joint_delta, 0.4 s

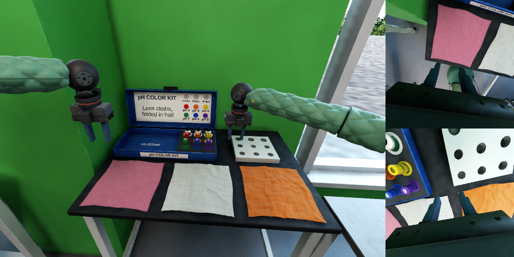R joints 87 35 -86 89 -93 92 -126, 870 -136 938, 0 0 -100, 0 -100 0, 45. L joints 136 62 -131 120 107 -82 49, 641 361 1054, -1 0 -100, 0 -100 0, 45. Torso joints 603. Base. Camera 153 10 1387, 86 6 -50, 8 -100 0

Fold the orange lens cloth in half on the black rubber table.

R498547501528501499481500 L389418595485487528582500 B500500500
